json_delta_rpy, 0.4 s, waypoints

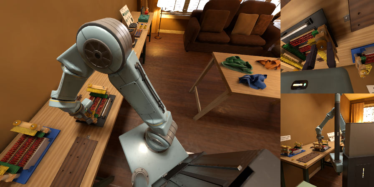R 339 331 941, 0 0 -100, -63 78 0, 27. Camera 4 150 1464, 52 -28 -81, -47 -88 0

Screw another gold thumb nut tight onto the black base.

{"arm": {"position": {"x": 9.3, "y": 3.0, "z": -0.1}, "rotation": {"roll": 0.0, "pitch": 0.0, "yaw": -45.6}, "grip": 0.01}}
